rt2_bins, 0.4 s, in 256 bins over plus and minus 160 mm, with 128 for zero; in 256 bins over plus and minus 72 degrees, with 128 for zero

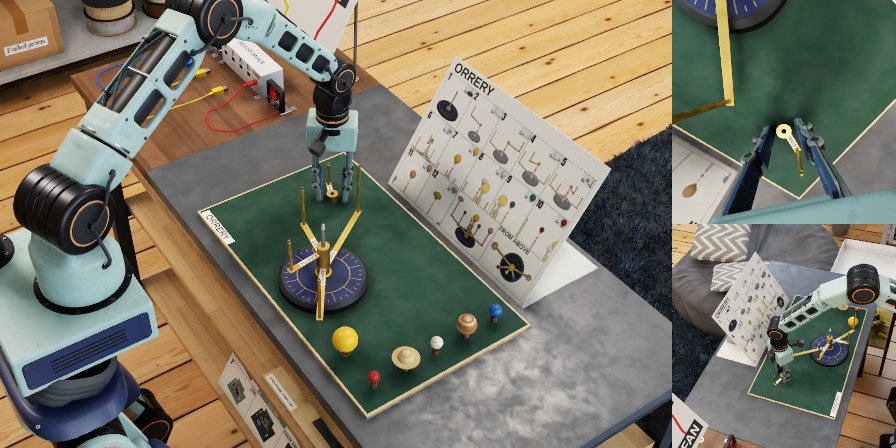R 590 149 34, 0 0 -100, -78 62 0, 38. Base. Camera -186 -1033 1242, 41 61 -68, 84 -55 1

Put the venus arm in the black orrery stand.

0 128 128 128 127 127 128 255 128 128 128
